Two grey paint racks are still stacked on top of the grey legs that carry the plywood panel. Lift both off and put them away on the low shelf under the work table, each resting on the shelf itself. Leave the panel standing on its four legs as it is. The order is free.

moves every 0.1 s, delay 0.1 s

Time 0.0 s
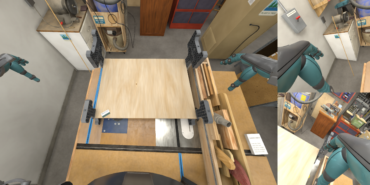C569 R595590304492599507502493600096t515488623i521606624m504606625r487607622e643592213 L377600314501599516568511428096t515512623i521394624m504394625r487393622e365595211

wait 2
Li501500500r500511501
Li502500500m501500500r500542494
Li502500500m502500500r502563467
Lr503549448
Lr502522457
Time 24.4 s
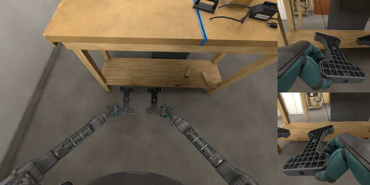C569 R551714288440579512516497599044t515517624i523576625m506577625r490543556e616633191 L460714290560579508510503401044t514483624i523424625m506423625r490457556e387630202

R500520500e500521499 L500520500e501521498
R500519501e500521499 L500518501e500521498
R500515501e502519498 L500515501e498519499
R500509501e502514498 L500510501e498514499
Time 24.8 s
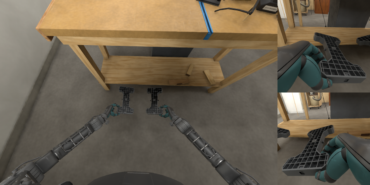C569 R551714288440579512516498599044t515517624i523576625m506577625r490543556e616632191 L460714290560579508510503401044t515483624i523424625m506423625r490457556e386629202

Re500506498 Le499506499
L500500500
R500501500
hold
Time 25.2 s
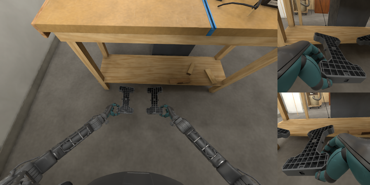C569 R551712288440579512516497599044t515517624i523576625m506577625r490543556e616631191 L460712290560579508510503401044t515483624i523424625m506423625r490457556e386628201

hold
B501500500
B508500500
B519500500
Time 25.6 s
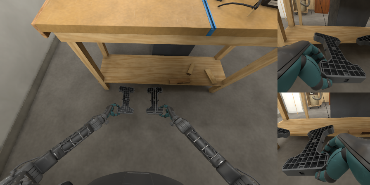C569 R551713288440579512516498599044t515517624i523576625m506577625r490543556e616631192 L460713290560579508510503401044t515483624i523424625m506423625r490457556e386628202

B531500500
B542500499
B552500499
B559500500
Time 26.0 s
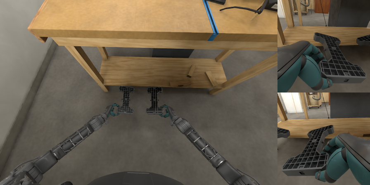C569 R551713288440579512516498599044t515517624i523576625m506577625r490543556e616631194 L460713290560579508510503401044t515483624i523424625m506423625r490457556e386628205

Rt502542485 B564500500
B565500499
B564500499
B561501500
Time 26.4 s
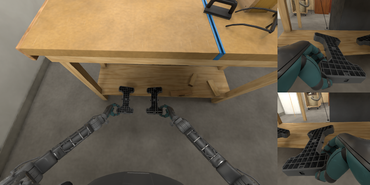C569 R551713288440579512516497599044t515517624i523576625m506577625r490543556e616631194 L460712290560579509510503401044t515483624i523424625m506423625r490457556e386628205

B555501500
B547500499
B537499499
B525500500
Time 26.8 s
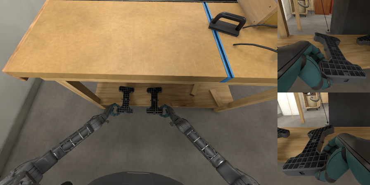C569 R551713288440579512516497599044t515517624i523576625m506577625r490543556e616631192 L460712291560579509510503401044t515483624i523424625m506423625r490457556e386628203

R502500495 B513501500
hold
hold
hold
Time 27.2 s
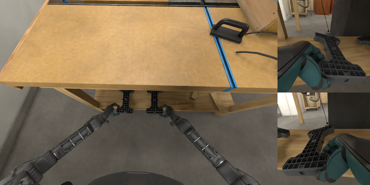C569 R551713288440579512516497599044t515517624i523576625m506577625r490543556e616631190 L460712290560579508510503401044t515483624i523424625m506423625r490457556e386628201

hold
hold
hold
hold
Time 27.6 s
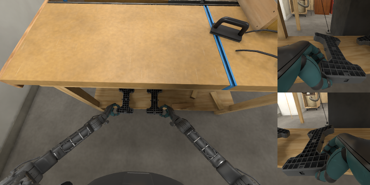C569 R551712288440579512516497599044t515517624i523576625m506577625r490543556e616631191 L460713290560579509510503401044t515483624i523424625m506423625r490457556e386628201

hold
hold
R500500502501500501500 L501500502501500499500
R497504510501500504500 L502504510501499496500
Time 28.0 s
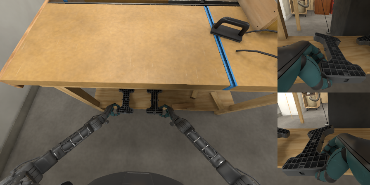C569 R551713288440579512516498599044t515517624i523576625m506577625r490543556e616631191 L460713290560579508510503401044t515483624i523424625m506423625r490457556e386628202

R494510519502501507500t501542485m500479494 L502508519501499493500
R492516528503501511500 L504514528501499489500
R489519534503501513500 L505518534502498487500
R491523538503501513500 L506522537502498487500
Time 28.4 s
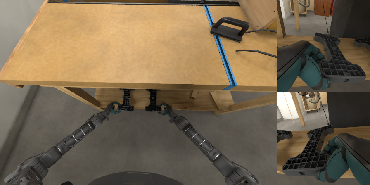C569 R548718296431571514517498598044t514518624i523576625m507577625r490543556e614634205 L462717299569571510512503401044t515483624i523424625m506423625r490457556e392633211

R493526537503501512500 L506525537502498489500
R496527532502501508500 L504526532501498492500
R497525526501501504500 L502525525501499495500
R498520518 L500520517
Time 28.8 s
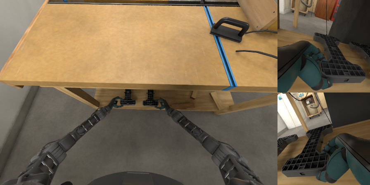C569 R544729311421559517519497598044t513518624i523576625m507577625r490543556e603638225 L464728313579560513514502401044t515483624i523424625m506423625r490457556e405639225

R499514511 L500514510
R501507504501500500500 L499507504t501458485
R501502501 L500502501
Rt504542485m499478493
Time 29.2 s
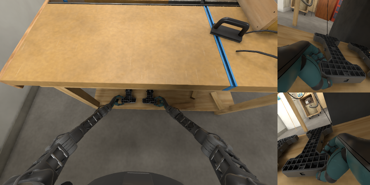C569 R544734315421559517519497598044t513518624i523576625m507577625r490543556e598639231 L464733317579560513515503401044t515483624i523424625m506423625r490457556e410640230

R500500500
hold
R500502501 L499501501
R500503500 L500503501
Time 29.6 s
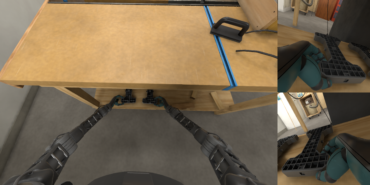C569 R544734315421559517519497598044t514518624i523576625m506577625r490543556e597639231 L464733317579560513515502401044t514483624i523424625m506423625r490457556e410640230

R500504500 L500504500
R500504500 L500504500
R500504501 L500504501
R500504501 L500504501
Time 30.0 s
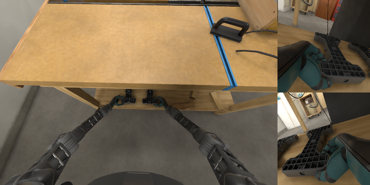C569 R544736315421559517519497598044t514517624i523575625m507577625r490543556e595639232 L464735317579560513515502401044t514483624i523424625m506423625r490457556e413641231

R500499500 L499499501
L499497500
Rt504542485 L499498500
hold
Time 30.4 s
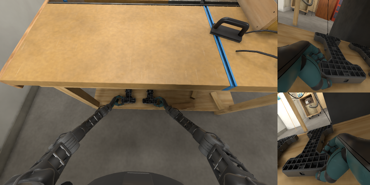C569 R544736315421559517519497598044t514517624i523575625m506577625r490543556e595639232 L464735317579560513515502401044t514483624i523424625m506423625r490457556e413641231

hold
hold
R500500501500500500500t503533491i498482496m500484496 L500499500500500500500t502467491i499517496m500516496
Rt501512498i499494499m500494499 Lt500489498i500506499m500506499
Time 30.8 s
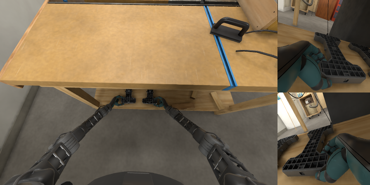C569 R544736315421559517519497598044t515517624i523575625m507576625r490543556e595639232 L464735317579560513515502401044t514483624i523424625m506423625r490457556e412641231

Rt500499500i500501500m500501500 L500500501t500501500i500499500m500499500
Rt499497500i500503500m500503500 Lt500503500i500497500m500497500
R500500500t499496500i500505500m500505500 Lt500504500i500495500m500495500
Rt500489499i501512500m500513500r500498504 Lt500511500i500488500m500488500r500502504
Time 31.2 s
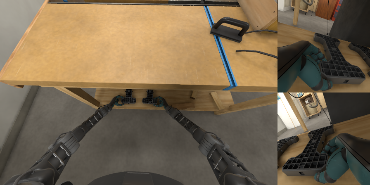C569 R544736315421559517519497598050t515513624i523578626m507579625r490543556e595639232 L464735317579560513515502401050t514486624i524422625m506421625r490457556e413641231

Rt500492500i501508500m500509500r500497506 Lt501509500i500492500m500493500r500503506
Rt500497500i500503500m500503500r500497507 Lt500504500i500497500m500498500r500502508
R500498500i500499500r500499506 L499498499t500498500
R503489499t500502500m500498500 L497488499r500500504
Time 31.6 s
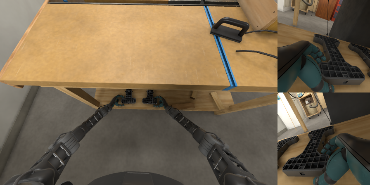C569 R544736315421559517519497598066t515506624i524586626m507587625r490539562e596639231 L464735317579560513515502401066t515495624i524414626m506414625r490460563e412641231

R506477497t500502500r500501502 L494477498t500498500
R510467490r500501501 L490467491
R511461481 L489461481
R510465466 L488465466
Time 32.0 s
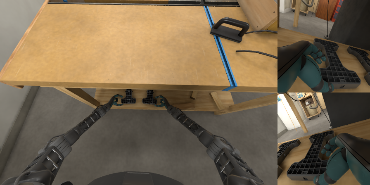C569 R547725313421559517519497598063t515508624i524586626m507586625r490540566e610635221 L461724315579560513515503401063t515492624i524414626m506414626r490460566e397636222

R507473454 L490473454
R506479447 L491479448
R506482447 L492481448
R506483450 L492483450
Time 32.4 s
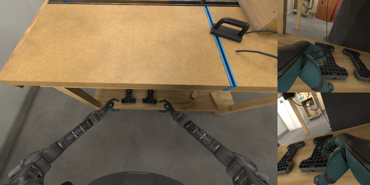C569 R551713294422560517519497598063t515508624i524586626m507586625r490540566e621629200 L457712296579560513515502401063t515492624i524414626m506414625r490460566e386628202

R506484453 L492484454
R504487461 L493487462500500499500
R503491470 L495490471
R501495485 L497495484
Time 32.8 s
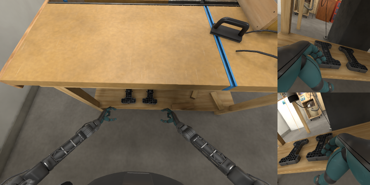C569 R553706275421559517519497598063t515508624i524586626m507586625r490540566e624622185 L454706278579560513515502401063t515492624i524414626m506414626r490460566e383621187

L499498496
R500499502
hold
hold
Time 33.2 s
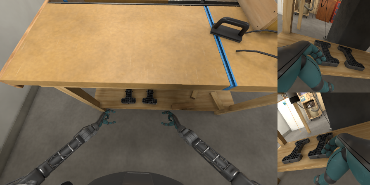C569 R553705273421559517519497598063t515508624i524586626m507586625r490540566e624621184 L453704275579560513515502401063t515492624i524414626m506414625r490460566e383621186

hold
R500501498 L500501498
R500502498 L500501498
R500501498 L500501498
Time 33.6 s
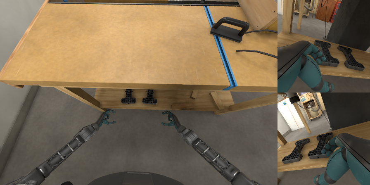C569 R553706272421559517519497598063t515508624i524586626m507586625r490540566e624621184 L453705275579560513515502401063t515492624i524414626m506414626r490460566e383621186

hold
hold
hold
hold
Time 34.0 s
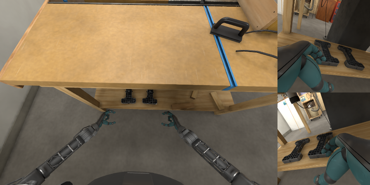C569 R553706272421559517519497598063t515508624i524586626m507586625r490540566e624621183 L453705274579560513515502401063t515492624i524414626m506414626r490460566e383621185

hold
hold
hold
hold
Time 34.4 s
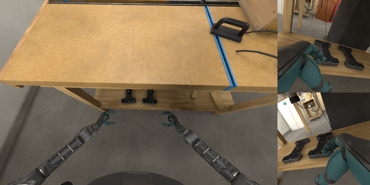C569 R553706272421559517519497598063t515508624i524586626m507586625r490540566e624621183 L453705274579560513515502401063t515492624i524414626m506414626r490460566e383621185

hold
hold
hold
hold
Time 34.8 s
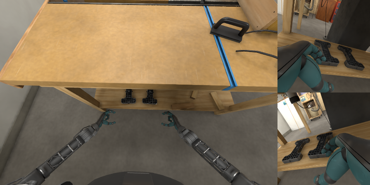C569 R553706272421559517519497598063t515508624i524586626m507586625r490540566e624621183 L453705274579560513515502401063t515492624i524414626m506414625r490460566e383621185

done
